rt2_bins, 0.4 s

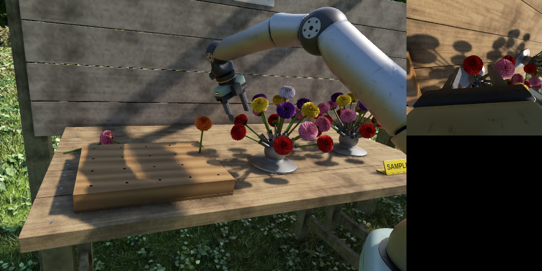R 584 -340 145, -31 -35 -89, -35 -83 44, 63. Base. Camera 205 537 349, 49 -82 -30, -84 -53 8

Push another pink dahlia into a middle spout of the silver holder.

0 147 147 159 94 134 177 117 128 128 128
